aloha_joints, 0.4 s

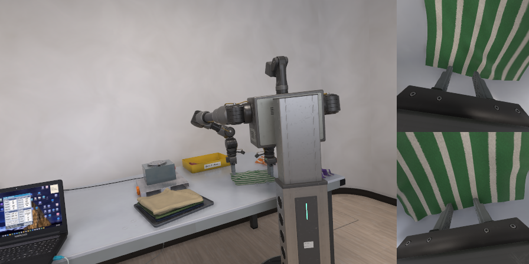R joints 83 -9 -121 104 -62 -13 111, 347 12 14, 0 0 -100, 100 1 0, 48. L joints 89 37 -125 124 -59 -20 -99, 381 266 41, 1 0 -100, -100 0 -1, 48. Torso joints 763. Base. Camera -1228 448 545, 99 2 -12, 1 -99 -11
[1.552, 0.649, -2.186, 2.158, -1.035, -0.349, -1.721, 0.43, 1.454, -0.156, -2.109, 1.818, -1.086, -0.234, 1.939, 0.44, 0.763, 0.000, 0.000, 0.000]

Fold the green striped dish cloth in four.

[1.460, 0.672, -2.161, 2.216, -1.065, -0.453, -1.688, 0.43, 1.452, -0.155, -2.110, 1.815, -1.084, -0.233, 1.936, 0.44, 0.762, 0.000, 0.000, 0.000]
